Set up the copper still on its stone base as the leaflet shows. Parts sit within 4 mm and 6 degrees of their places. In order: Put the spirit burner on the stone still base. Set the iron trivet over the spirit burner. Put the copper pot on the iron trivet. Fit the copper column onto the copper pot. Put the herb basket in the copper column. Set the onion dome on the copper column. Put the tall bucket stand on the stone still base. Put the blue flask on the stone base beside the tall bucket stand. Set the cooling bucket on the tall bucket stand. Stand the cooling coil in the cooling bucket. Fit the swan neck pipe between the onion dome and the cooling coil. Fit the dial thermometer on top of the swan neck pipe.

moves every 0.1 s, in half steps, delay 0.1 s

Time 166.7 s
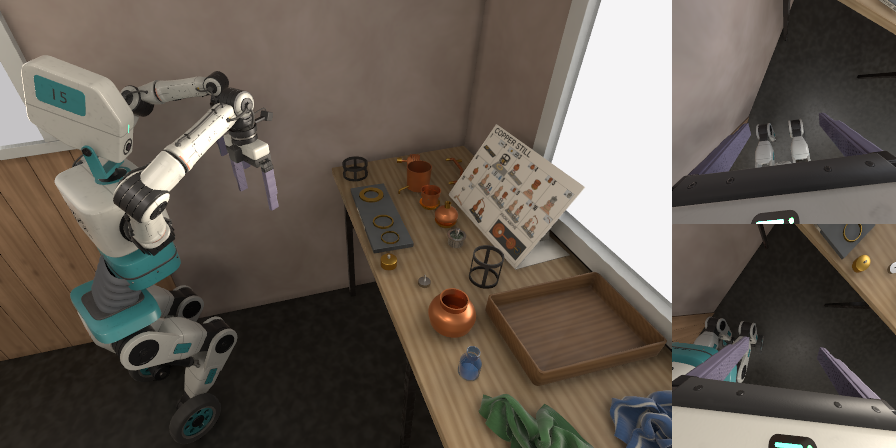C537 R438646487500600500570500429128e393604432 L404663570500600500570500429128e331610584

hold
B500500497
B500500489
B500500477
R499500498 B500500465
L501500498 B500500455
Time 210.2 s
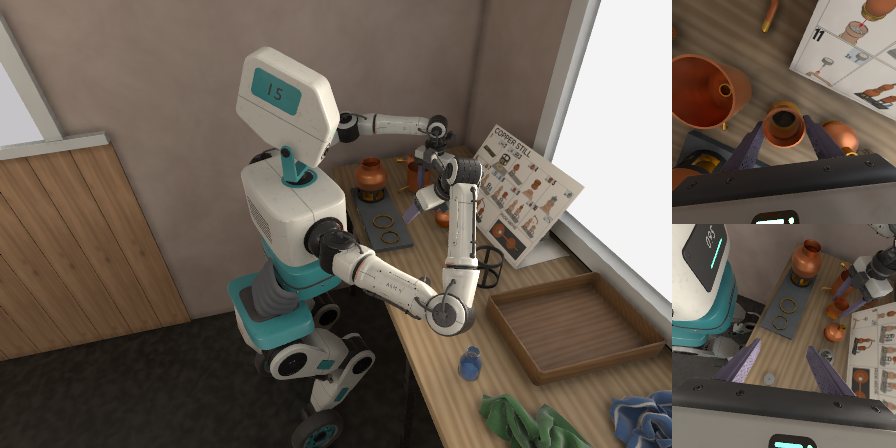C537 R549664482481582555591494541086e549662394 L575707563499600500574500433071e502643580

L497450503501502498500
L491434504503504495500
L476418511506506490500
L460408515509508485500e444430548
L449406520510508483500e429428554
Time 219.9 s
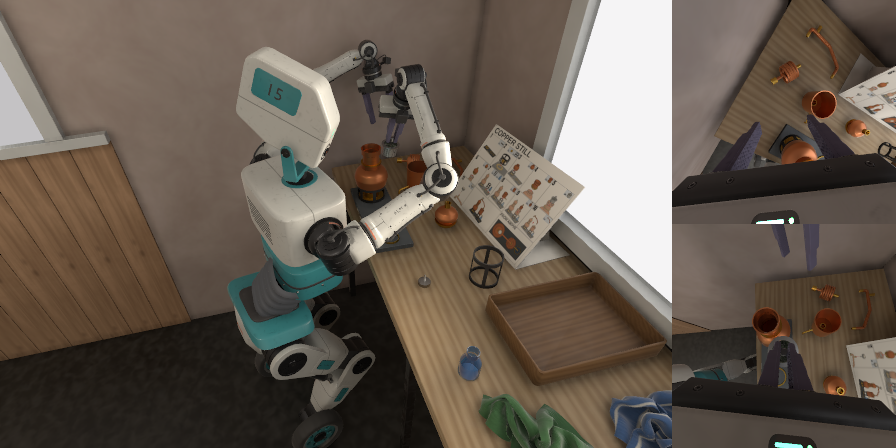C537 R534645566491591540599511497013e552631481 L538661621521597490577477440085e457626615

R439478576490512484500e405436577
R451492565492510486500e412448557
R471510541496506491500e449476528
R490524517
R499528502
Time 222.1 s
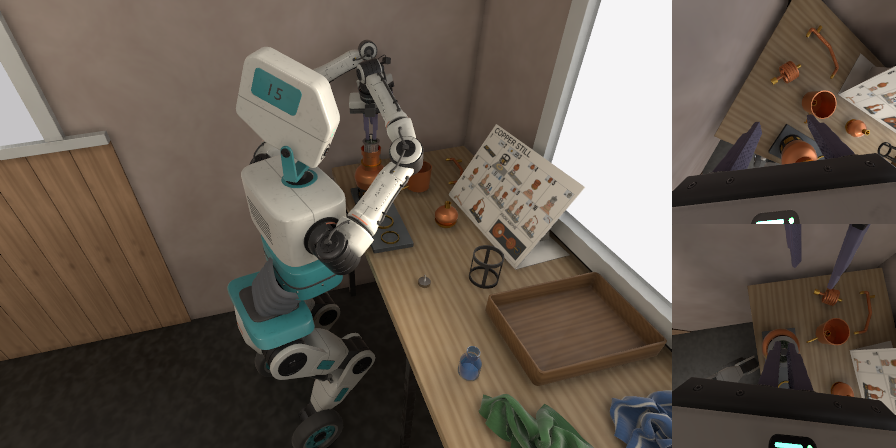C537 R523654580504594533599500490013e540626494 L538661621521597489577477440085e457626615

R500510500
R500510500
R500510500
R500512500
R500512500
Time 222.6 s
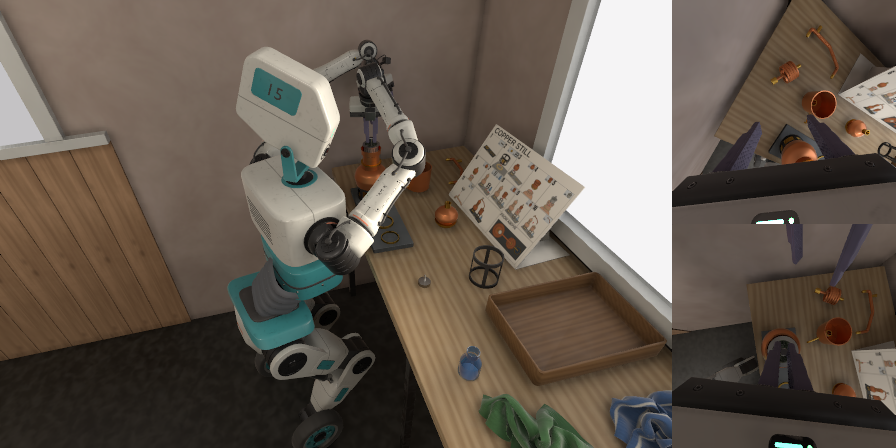C537 R523657580503594533599500490013e541628494 L538661621521597489577477440085e457626615

R500510500
R500510500
R500510500
R500510500
R500510500
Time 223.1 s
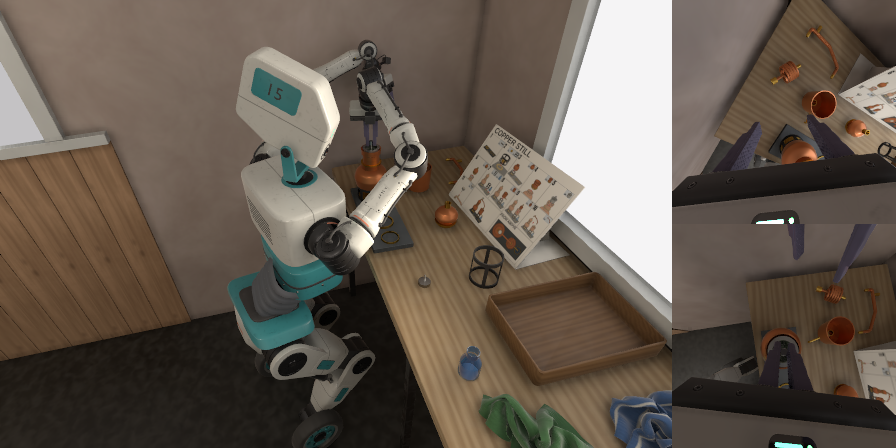C537 R523660580503594533599500490013e542629494 L538661621521597489577477440085e457626615

R500512500
R500512500
R500510500
R500510500
R500512500
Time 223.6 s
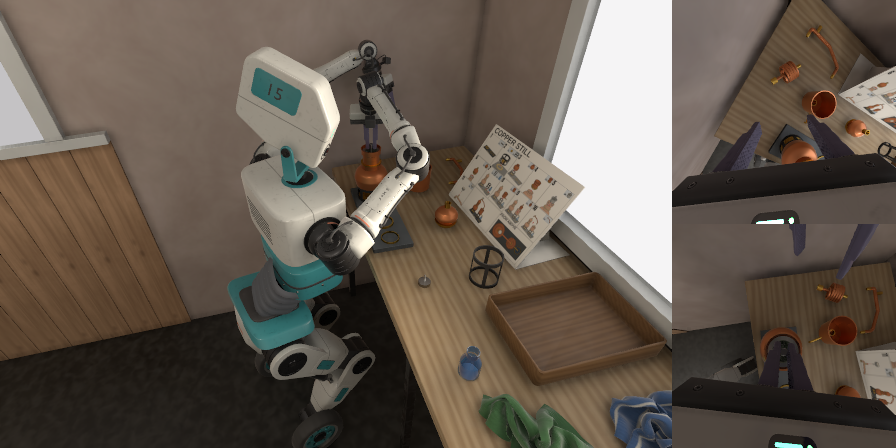C537 R523663580504594533599500490013e544631493 L538661621521597489577477440085e457626615

R500510500
hold
hold
R500502500498500501516
hold
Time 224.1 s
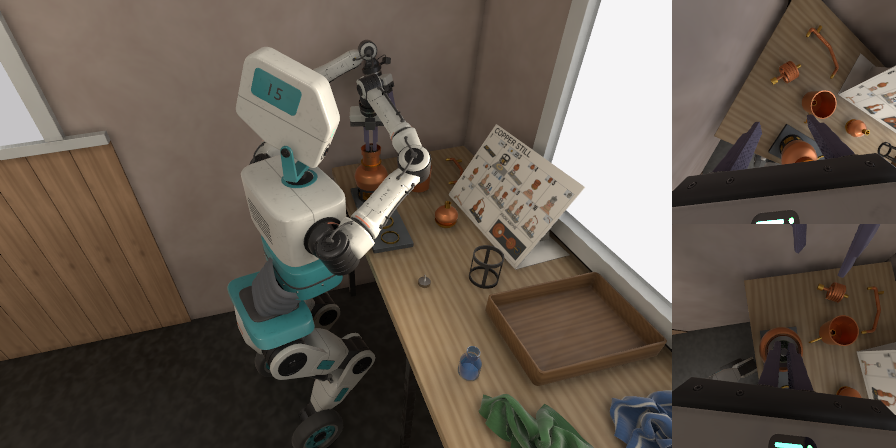C537 R523664580504594533599500490013e544632493 L538661621521597490577477440085e457626615

hold
hold
hold
hold
R499492496
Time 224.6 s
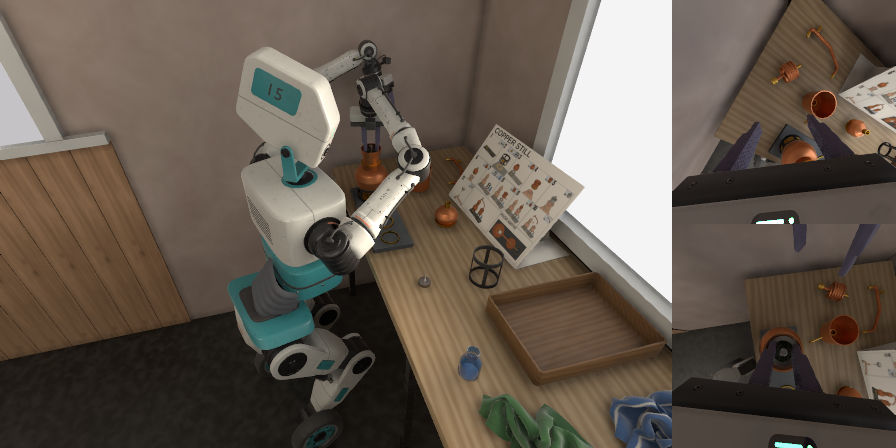C537 R523665580503594533599500490029e544632493 L538661621521597489577477440085e457626615

R498480492
R501468487
R501456481e494472487
R513460472499508498523e500472477
R534478458501522498500e517482464
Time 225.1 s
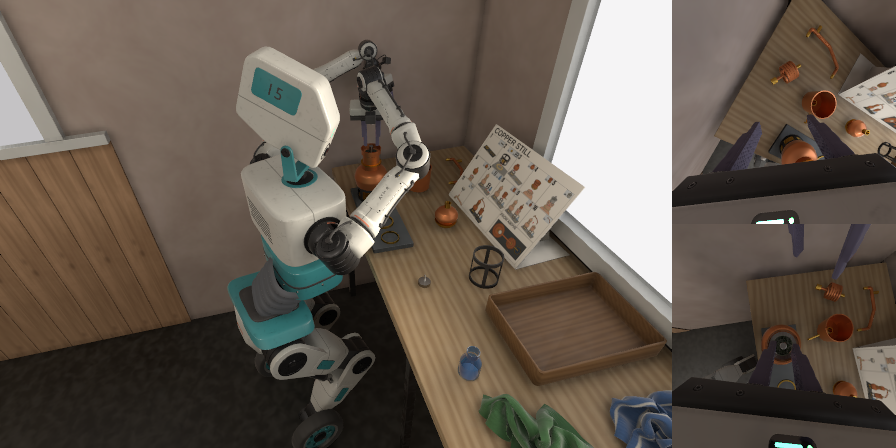C537 R524656575505594533599499488029e543626490 L538661621521597489577477440085e457626615

R557500443501532496500
R575518433501540496500
R584532428501544496500
R588542427503544495500
R590548426505542495500
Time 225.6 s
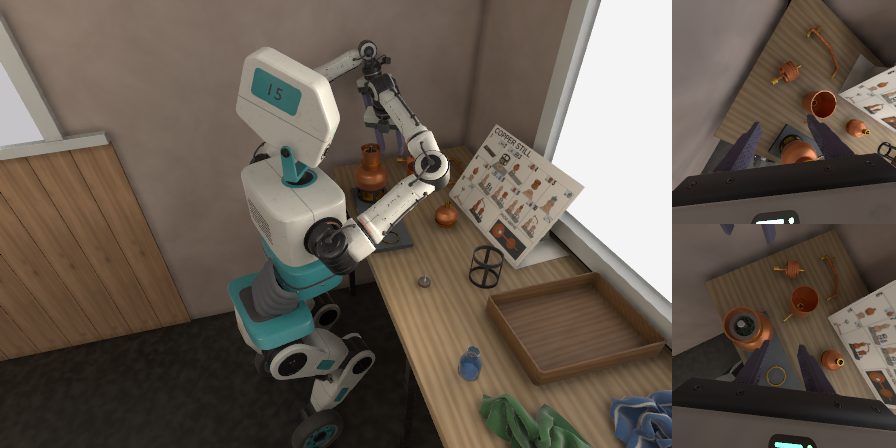C537 R544661558521593530588496452052e555629473 L538661621521597489577477440085e457626615

R589552429505540495500e538526424
R588554433505540495500e531526423
R587558438507542494500
R584562443509542494500
R581564447511542493500
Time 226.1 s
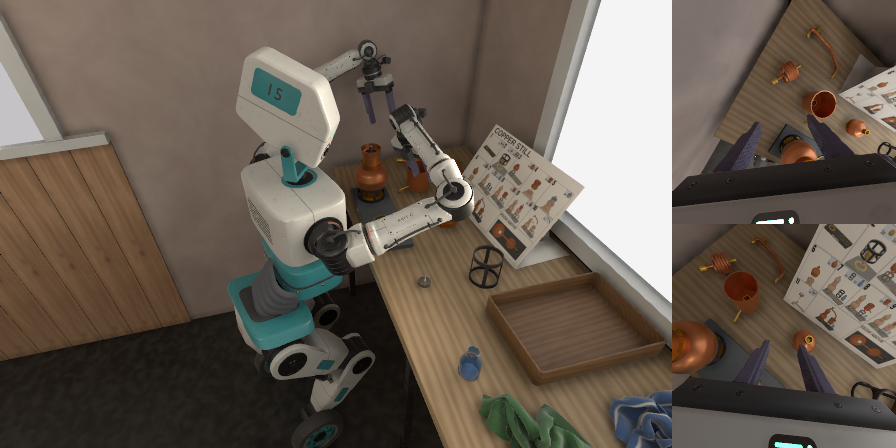C537 R568677540537589526563497422052e564638454 L538661621521597489577477440085e457626615

R568560461511534495500
R550550477507522496500
R530536490503512497500
R518522497
R509512502
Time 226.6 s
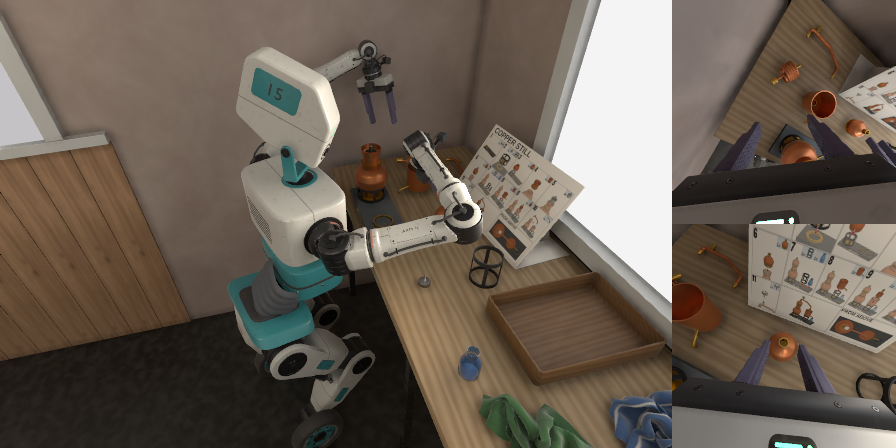C537 R580689534544587523547500412052e567646447 L538661621521597489577477440085e457626615

hold
hold
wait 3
R505510503
R510522508
R515536510
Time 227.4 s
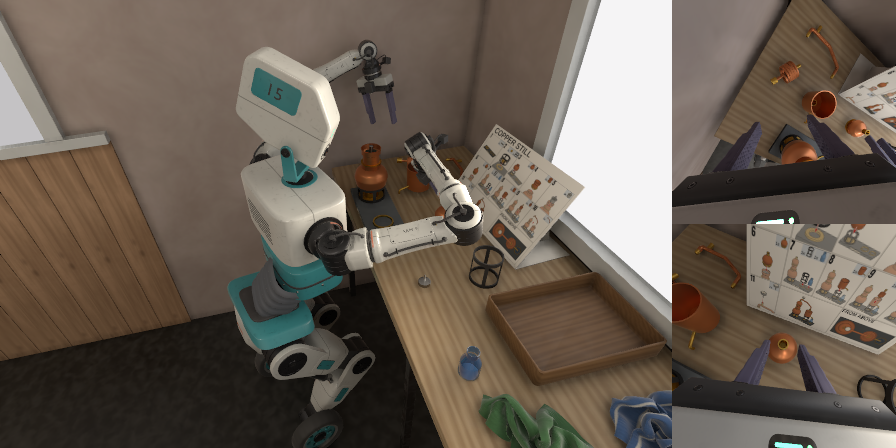C537 R582691535544587523547500412052e567647447 L538661621521597490577477440085e457626615

R520542511e503516503
R517532510e502510506
R510520506e501506504
R505510503
hold
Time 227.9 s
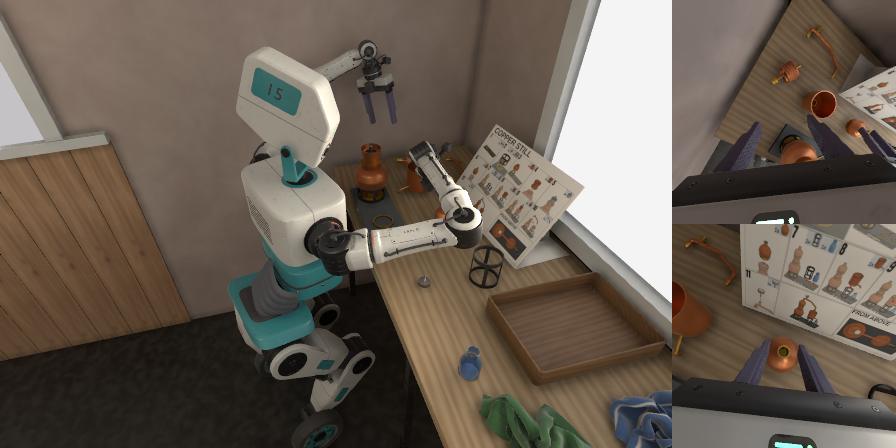C537 R585699537544587523547500412052e568650448 L538661621521597490577477440085e457626615

hold
R500498500500500500460
R500500500500500500460
R500500500500500500460
hold
R500500500500500500460
R500500500500500500478
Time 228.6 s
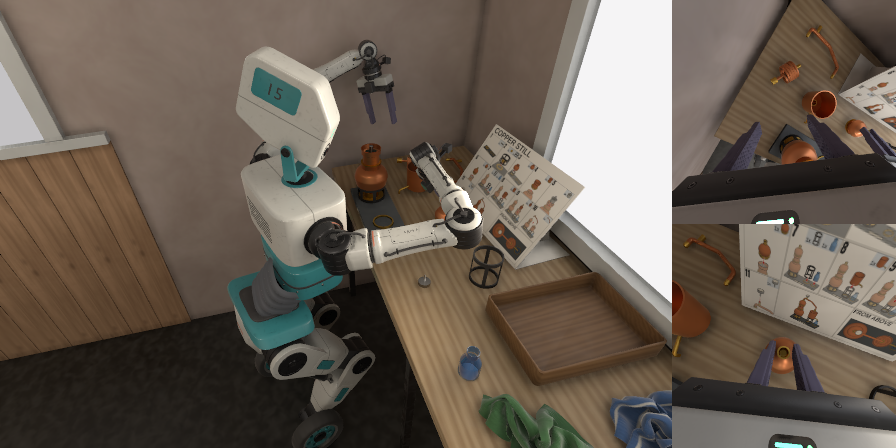C537 R586699537544587523547500412022e568650448 L538661621521597489577477440085e457626615

hold
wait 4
R500486500
R498468501
R493446506500498500500
R484430510498492501500
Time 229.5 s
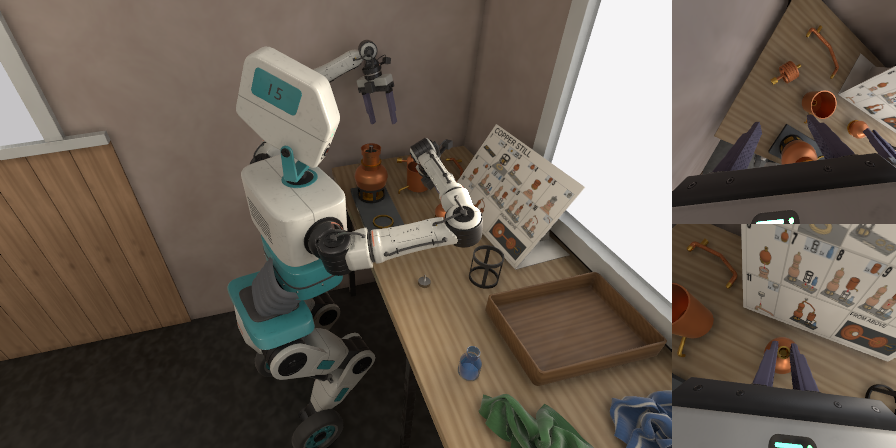C537 R585693538544587523547500412022e567647449 L538661621521597490577477440085e457626615

R467414523497480503500
R450404536497470503500
R435400544499466502500e481448536
R428404548499464502500e476448542
R422408550499464502500e473452546
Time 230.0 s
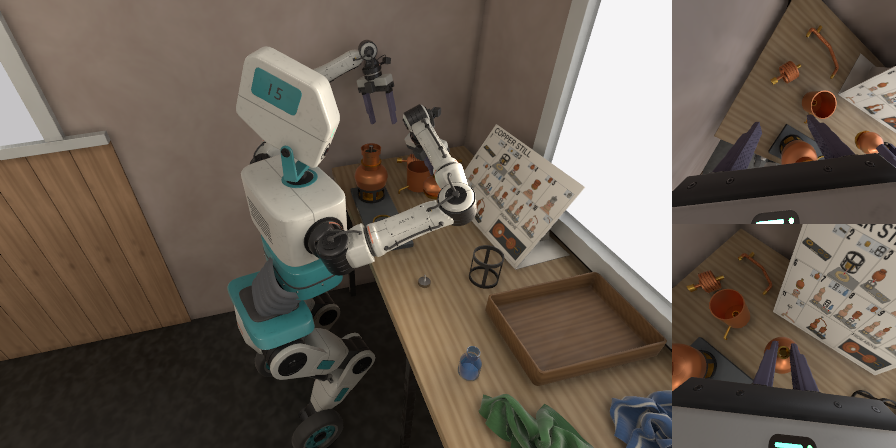C537 R571668547534589531569499428022e563635458 L538661621521597490577477440085e457626615

R421412552501464502500e470456551
R417414555501464502500e466458552
R414420558502464501500e461460556
R413428560502462499500e457462557
R412434565504462499500e453468558
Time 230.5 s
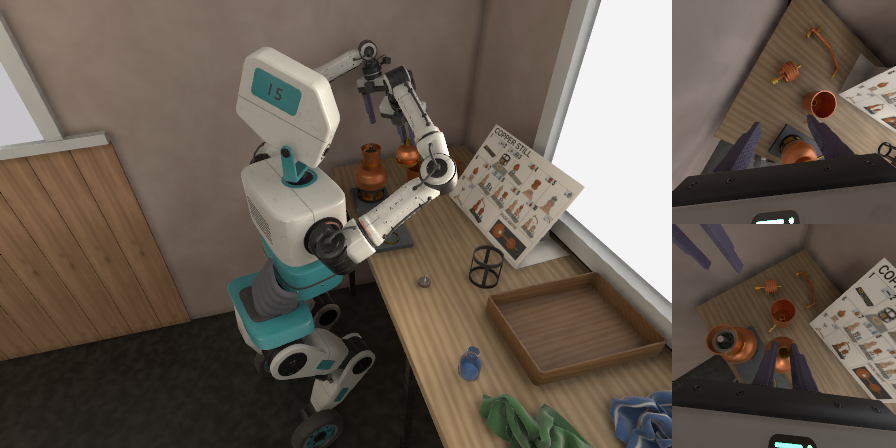C537 R547645562520589541590500456022e552623473 L538661621521597490577477440085e457626615

R408444568506460498500e451474558
R408456568508460498500e454482554
R421474562508466498500e461490548
R437494550506474498500e472500536
R463514531504484499500
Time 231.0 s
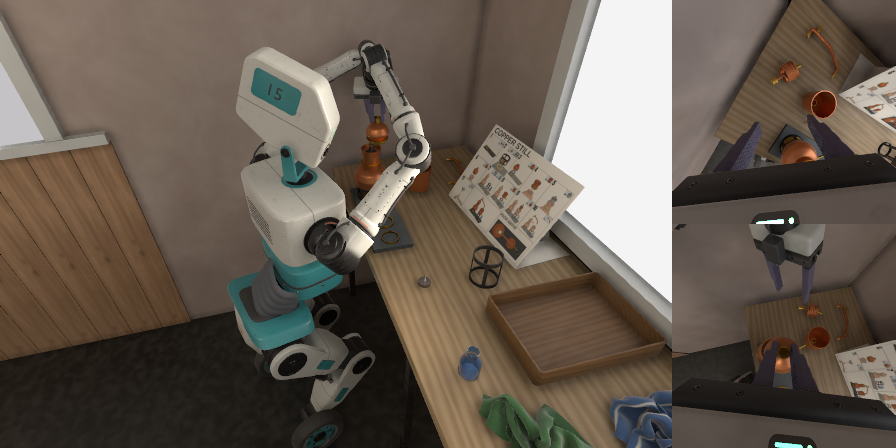C537 R525636579506587549599500487022e541619487 L538661621521597490577477440085e457626615

R485526512
R497530503
R500526500
R500514500
hold
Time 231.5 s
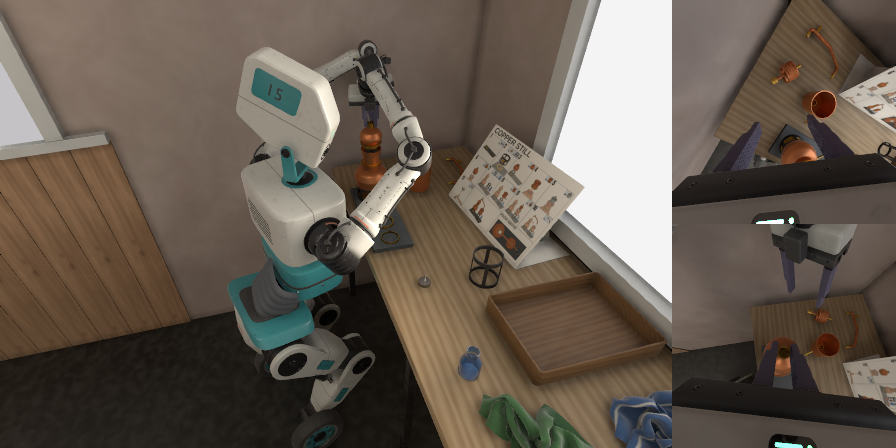C537 R523642581505586550599500490022e543623487 L538661621521597489577477440085e457626615

hold
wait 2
R499502498
R499506498498500499500
R499508498
R500508500498500501500
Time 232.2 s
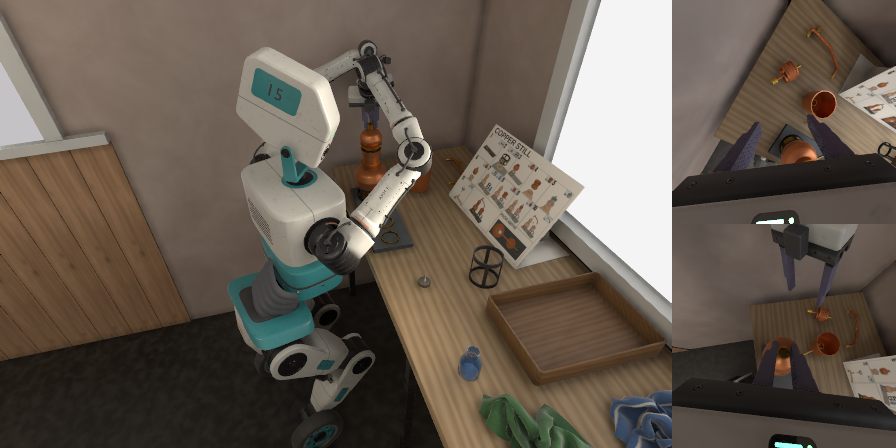C537 R523643580505587549599500490022e543623487 L538661621521597489577477440085e457626615

R500508500
R500508500
R500508500
R502508499
R500508500
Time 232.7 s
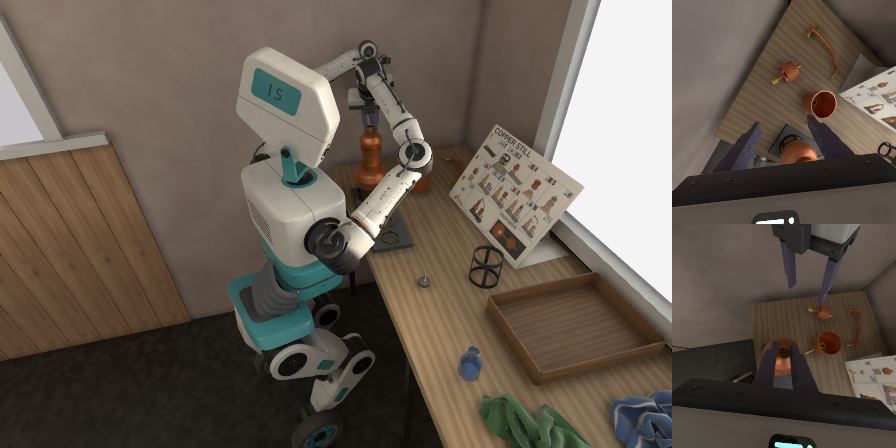C537 R523646581505587549599500490022e544624487 L538661621521597489577477440085e457626615

R499508498
R499506498
hold
R500500500
hold
hold
R500500500500500500515
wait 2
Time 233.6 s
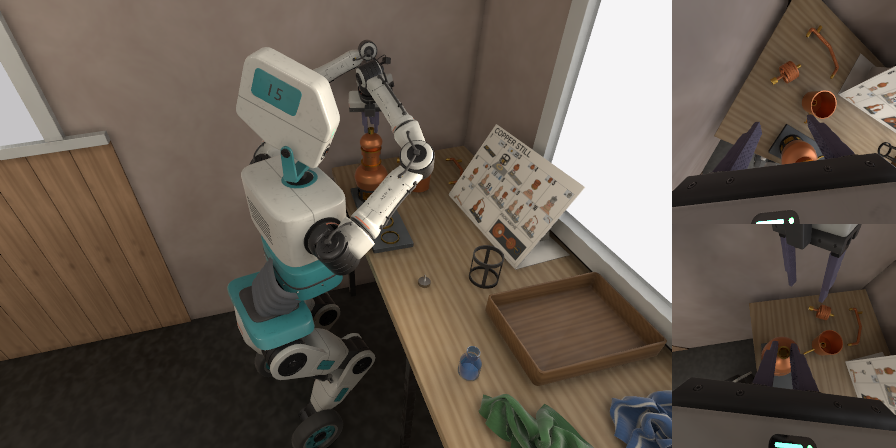C537 R523647580505587548599500490022e545625487 L538661621521597489577477440085e457626615

hold
hold
hold
R499494496
R499482490
R499468480
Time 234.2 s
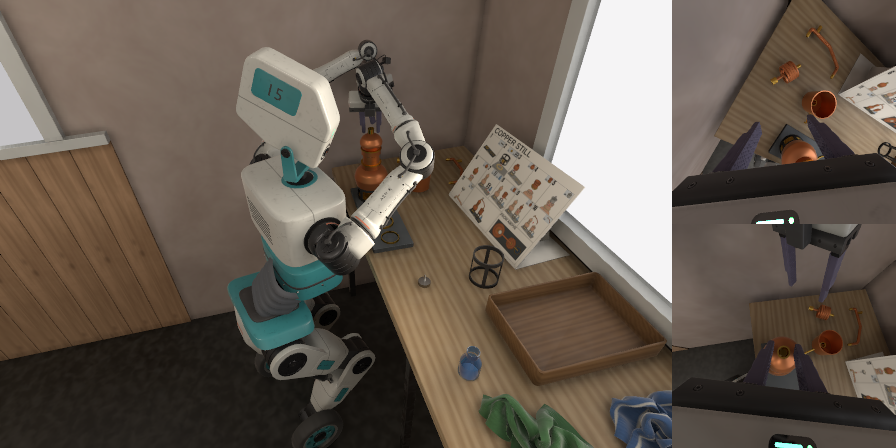C537 R522646580505587549599500490037e545624487 L538661621521597489577477440085e457626615

R501460471
R511466456500502500540
R530486434498506501540e529492447
R547508413498510501540
R558524400498514501540
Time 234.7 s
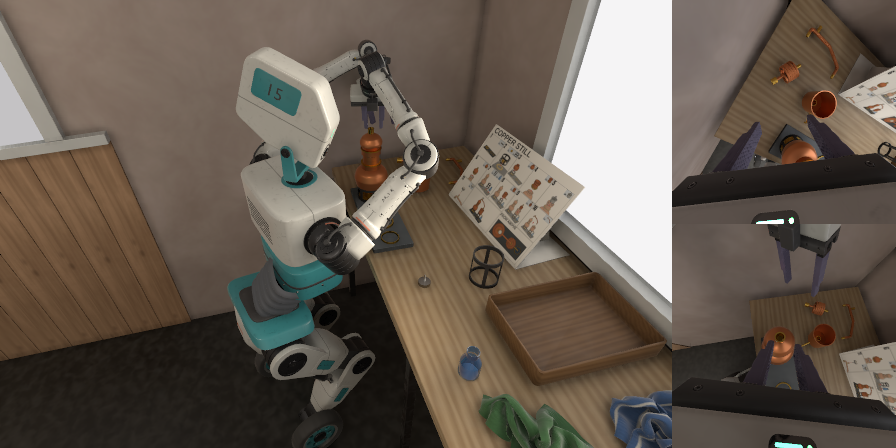C537 R527639567507587548599500487042e551622475 L538661621521597489577477440085e457626615

R562534397498514501540
R564540398498512501538
R566542398498512501500
R566544396499512502500e530544395
R566544396496512501500e519544393
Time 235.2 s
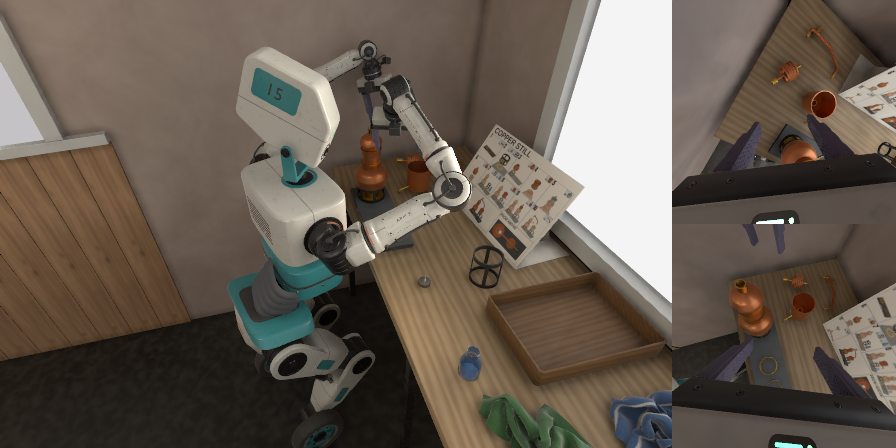C537 R544649539512587547597500475113e563634448 L538661621521597489577477440085e457626615

R566546398496512501500e510546396
R565546400498512501500
R564544398498512501500
R564544398498512501500
R562546399498514501500
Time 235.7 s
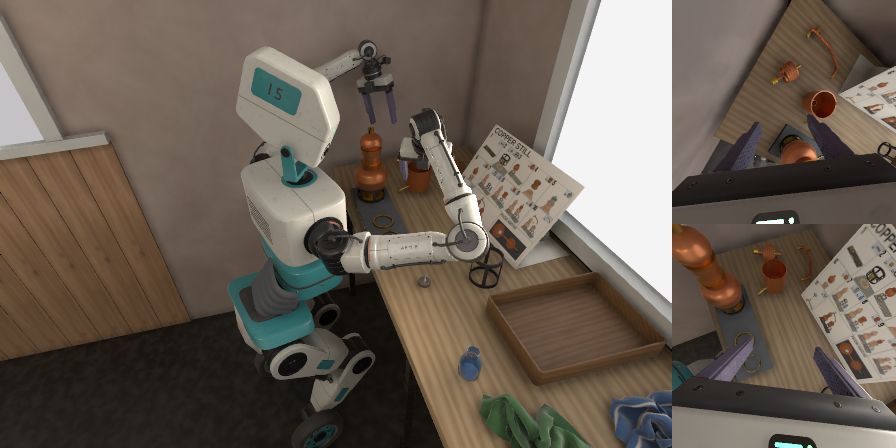C537 R563661511517588545593501464113e563648419 L538661621521597489577477440085e457626615

R562548399499514498500
R564548398499514498500
R565548400500514500500
R563550401500514500500
R562552405499516498500
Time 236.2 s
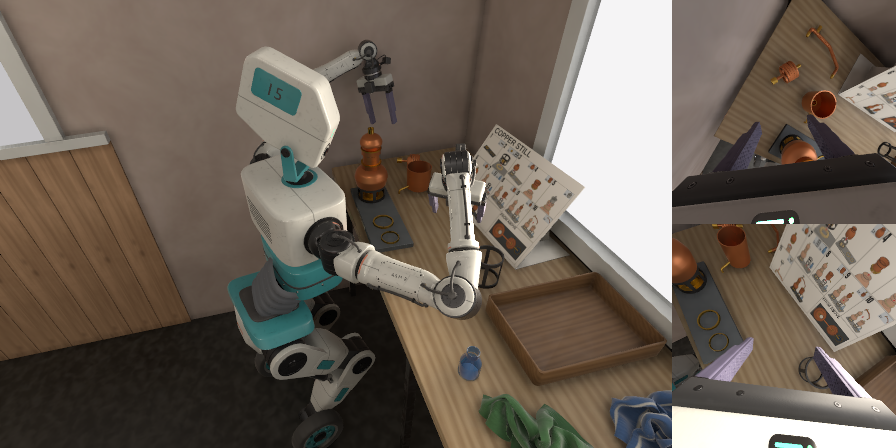C537 R580675484523587543588501452113e548659392 L538661621521597489577477440085e457626615

R561556411501516498500
R554552432501512498500
R538542457499508498500
R522530482
R511518495500502500500
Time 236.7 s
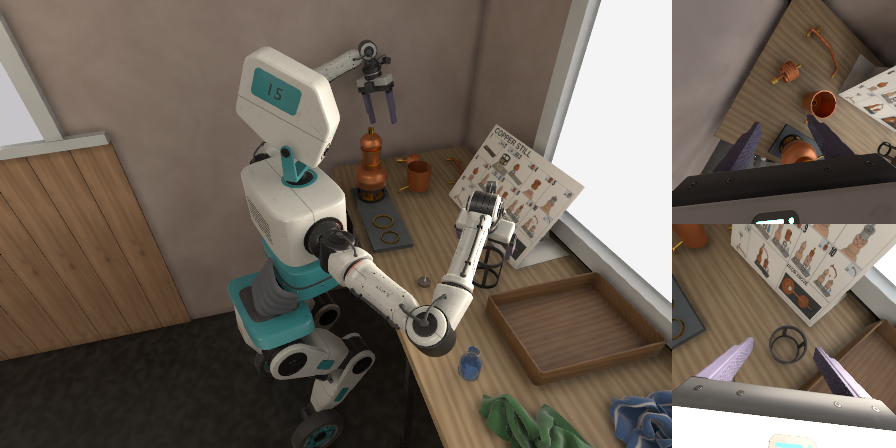C537 R594688466528587541582500443113e535661382 L538661621521597489577477440085e457626615

R504510501500502500500
hold
hold
hold
hold
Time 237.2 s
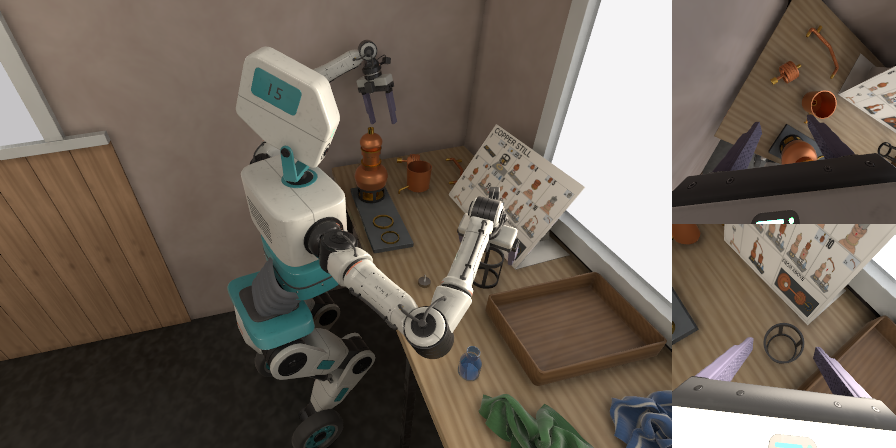C537 R595690466529587541582500443113e535661382 L538661621521597490577477440085e457626615

hold
R503510505
R509522512
R513534517
R513540519
R510532516
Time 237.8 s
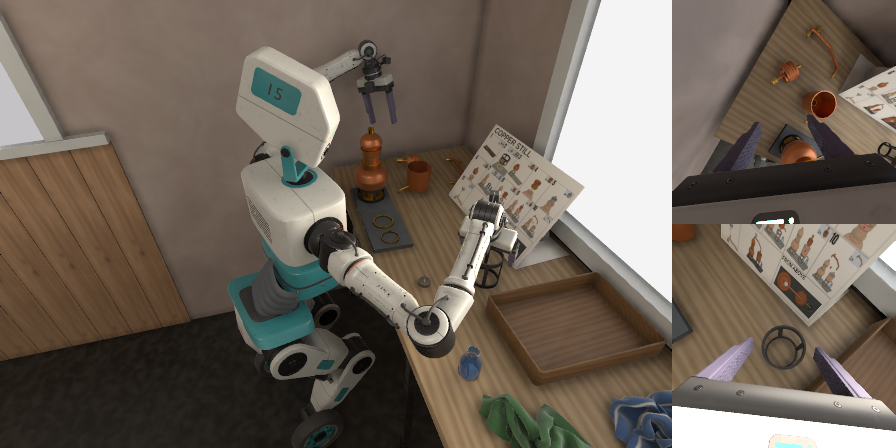C537 R597696469529587541582500443113e537662383 L538661621521597490577477440085e457626615

R507520511
R503510505
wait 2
R500500500500500500460
R500500500500500500460
R500500500500500500460
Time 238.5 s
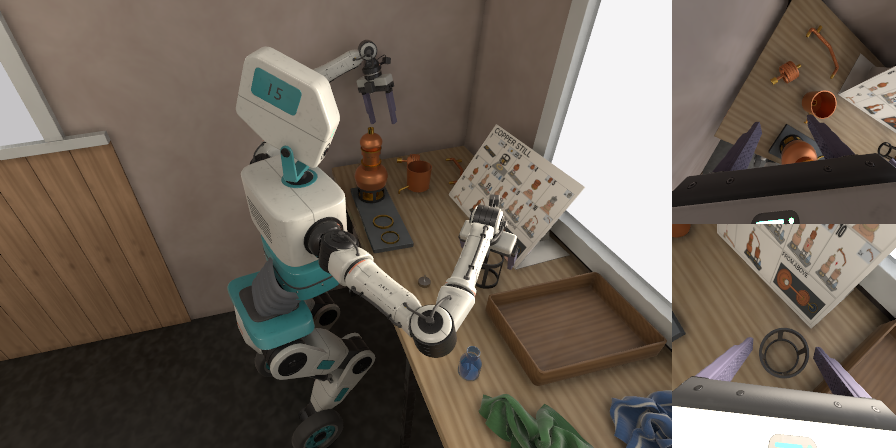C537 R598699471529587541582500443113e538663384 L538661621521597490577477440085e457626615

hold
R500500500500500500460
R500500500500500500460
R500500500500500500490
R500500500500500500490
R500500500500500500490
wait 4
R500486500
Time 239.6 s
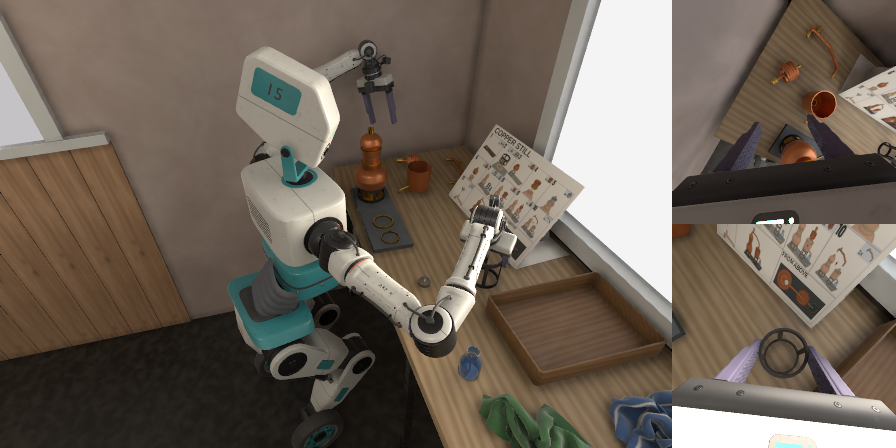C537 R598699471529587541582500443083e538663384 L538661621521597490577477440085e457626615

R498470501
R493462506498496501500
R484460517498490501500
R460464544496474501500e529492525 Le502500499
R435466569494460502500
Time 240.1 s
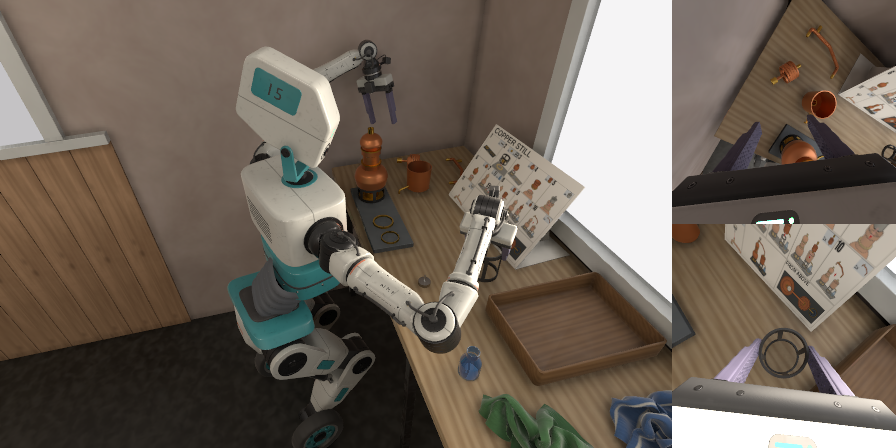C537 R595691473526587541585500448083e543662387 L538661621521597490577477440085e457626615

R417474584492452502500
R410482590495450503500
R407486593497452503500
R407488593499452502500
R407490593501454502500e547492576
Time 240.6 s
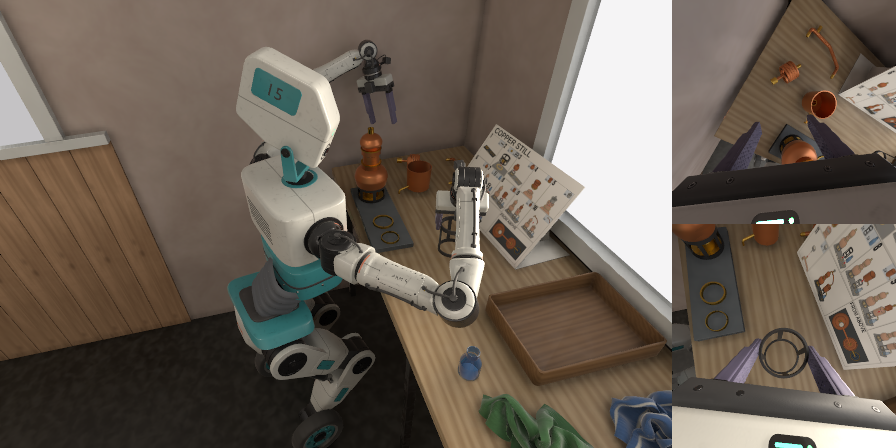C537 R572686497505590543599500490083e557660405 L538661621521597490577477440085e457626615

R407490593502454501500e541486578
R406490591503454503500
R406492589503454503500
R408494591505452503500
R410496588507450502500
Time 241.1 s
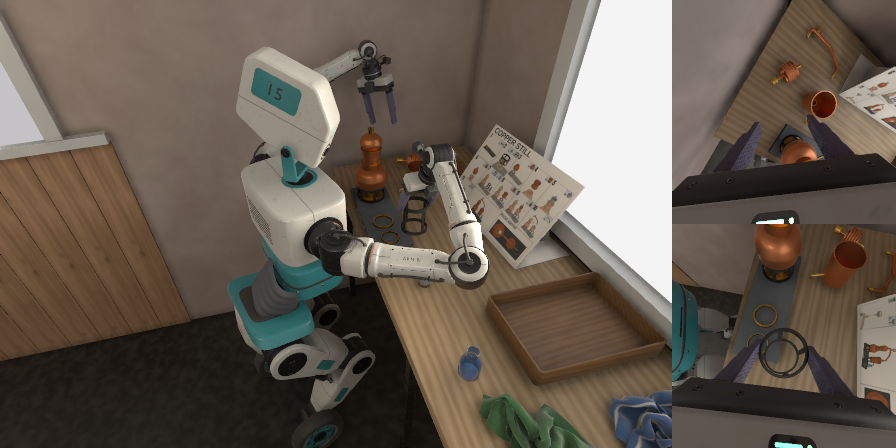C537 R546684522484589542594501534083e567658431 L538661621521597490577477440085e457626615

R417504578509454504500
R430512564509462504500
R459522540505478503500
R484528517502492501500
R499530502502498499500e500512492
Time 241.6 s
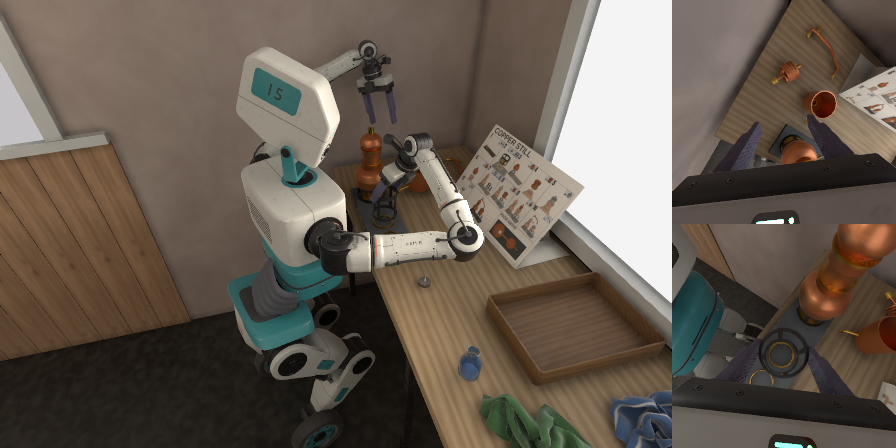C537 R528687538468587538578501563083e569662448 L538661621521597490577477440085e457626615

R501526498
R499514498
R500504500
hold
hold
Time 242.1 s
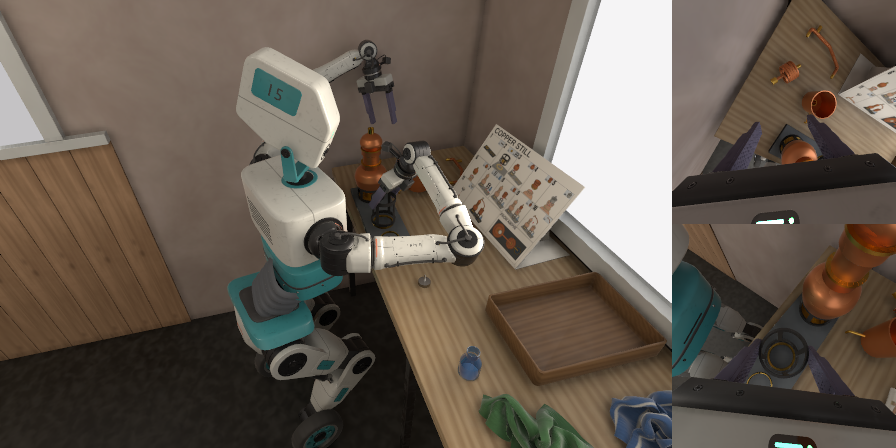C537 R528692538468587538577500563083e569664446 L538661621521597489577477440085e457626615

hold
R500500500
R501504502
R501508502
R501508502
R500508500
R499508498
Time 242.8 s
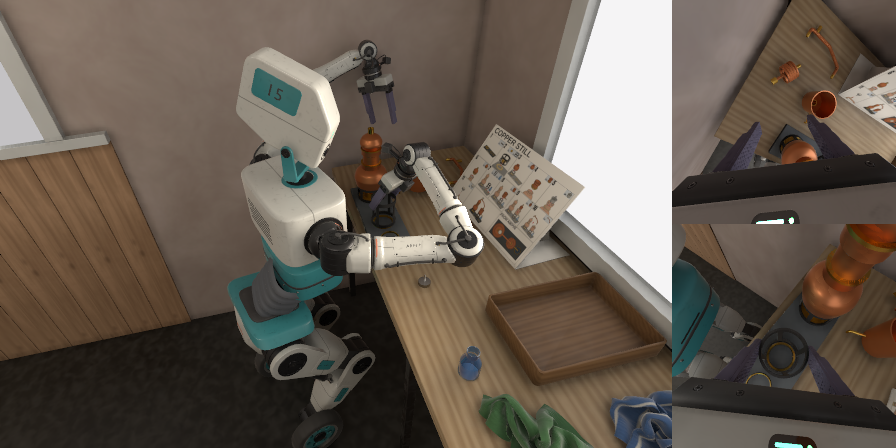C537 R528693539468587539578500563083e569665446 L538661621521597490577477440085e457626615

R499508498
R500508500
R500506500
hold
hold
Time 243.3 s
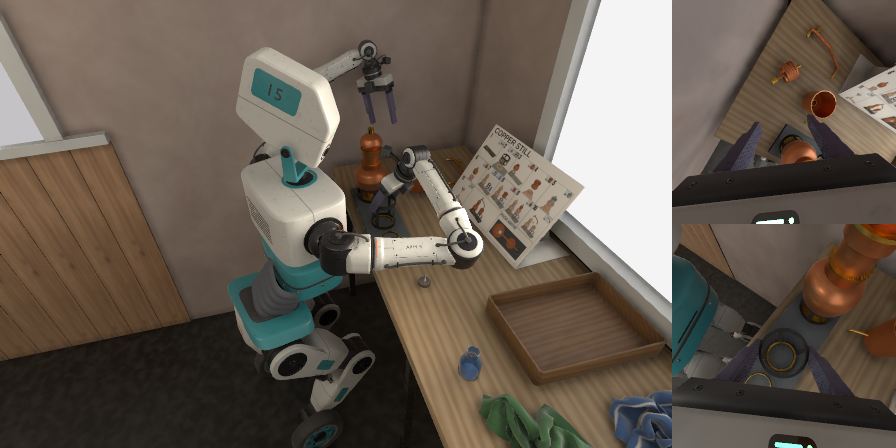C537 R528695538468587539578500563083e569666446 L538661621521597489577477440085e457626615

R500500500
hold
hold
hold
R500500500500500500515
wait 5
R501496498
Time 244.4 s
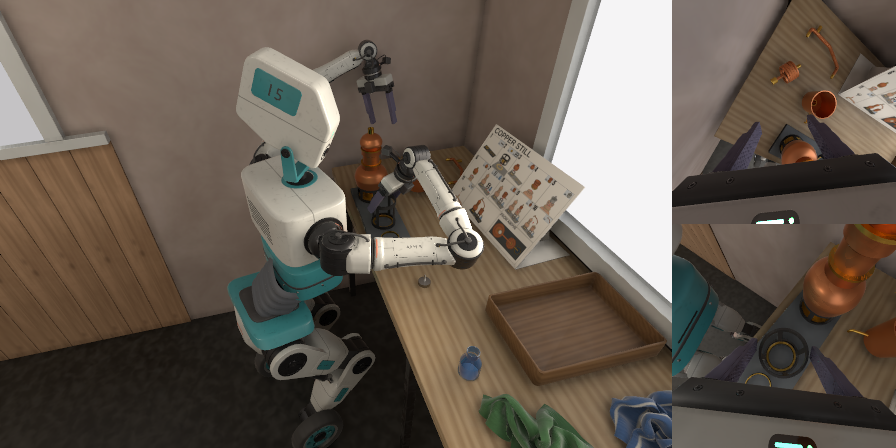C537 R528695538468586539578500563098e569666446 L538661621521597490577477440085e457626615

R506486492
R513470486
R519450476
R525442462500500500460
R528452441502502499500
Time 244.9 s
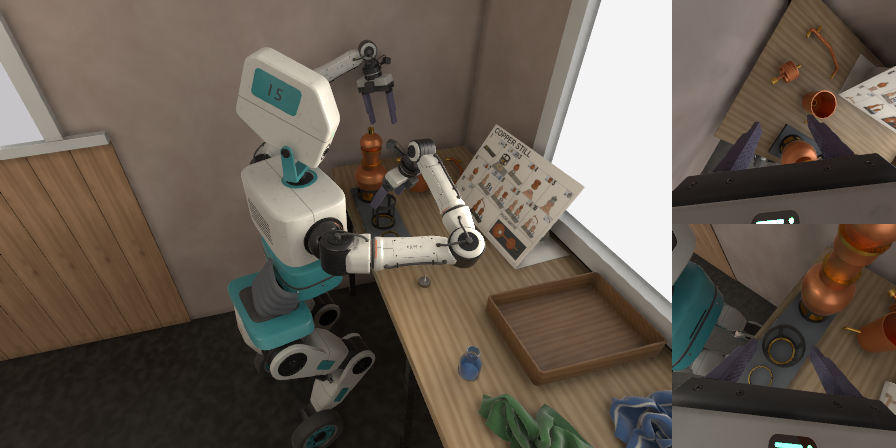C537 R532685533468586539578500563098e569662442 L538661621521597489577477440085e457626615

R530468420502504499500
R534482400504504499500
R535494389504506501500e465508375
R533502384505508503500e450510366
R531504382504508501500
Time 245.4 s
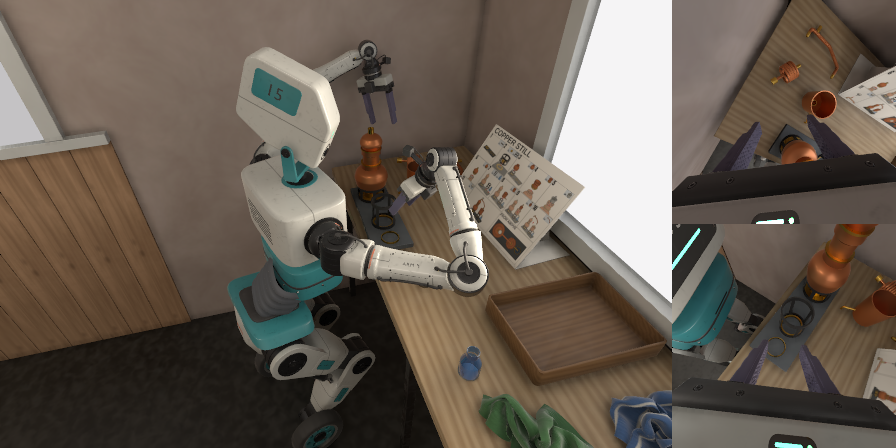C537 R541680506471584545581497558058e561663412 L538661621521597489577477440085e457626615

R531510382504506501500
R529512383504506501500
R527514383503508503500
R527514383502510501500
R528514381501512502500
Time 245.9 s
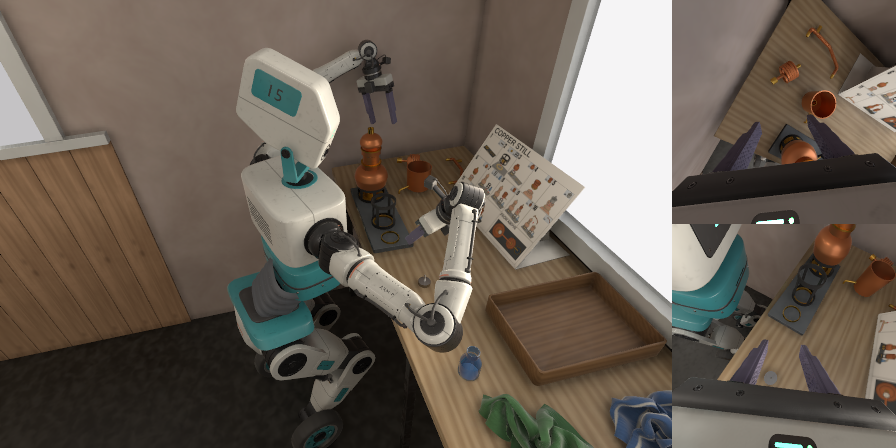C537 R549683474473582551586495552058e534661381 L538661621521597489577477440085e457626615

R526514379499514502500
R525512377499516502500
R525512375498518501500e408480473
R525512375496520501500e425488483
R523512376494522502500
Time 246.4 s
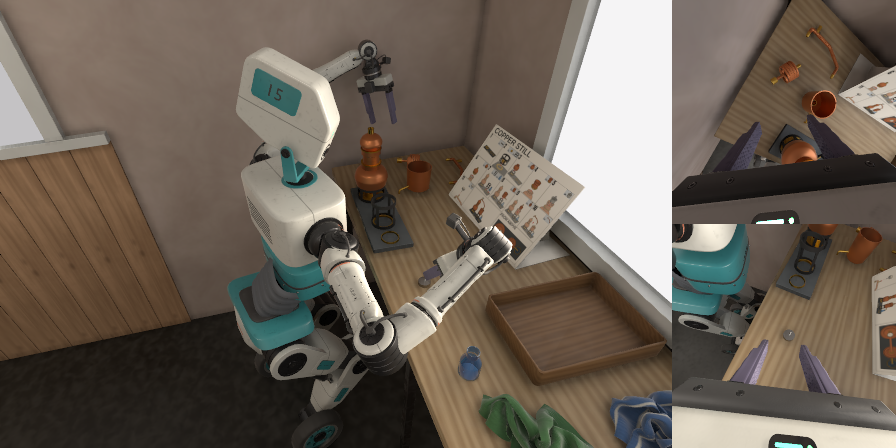C537 R557686441481581555593497537058e506654370 L538661621521597489577477440085e457626615

R523510374492524502500
R522508372490528501500
R522506372490530501500
R521506375490532501500
R519506377490536501500
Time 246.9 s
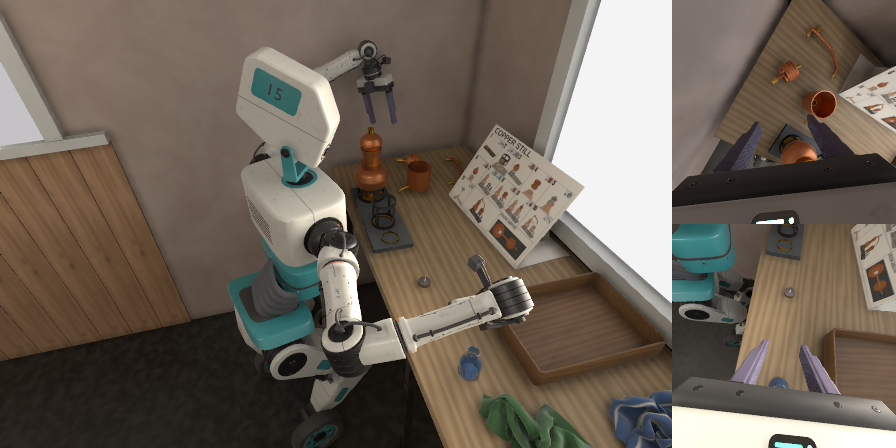C537 R562688406494584553599500511058e494651369 L538661621521597489577477440085e457626615

R517506394492534502500
R513508430494524502500
R507512465494512500500
R505510488496506499500
R504506499
